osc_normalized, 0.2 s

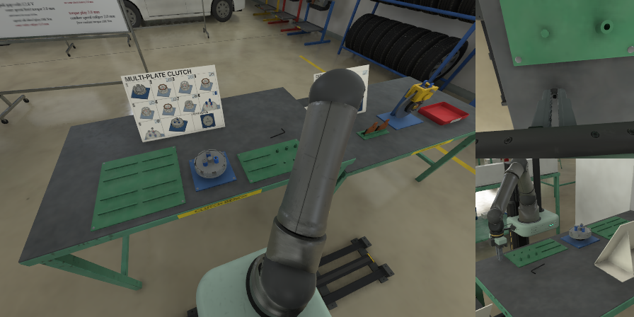R 433 -427 24, 0 0 -100, 100 0 0, 8. Base. Camera 6 124 626, 62 -22 -75, -34 -94 0

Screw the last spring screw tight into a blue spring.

[0.000, 0.000, -0.003, 0.000, 0.000, 0.000, 1.00, 0.000, 0.000, 0.000]
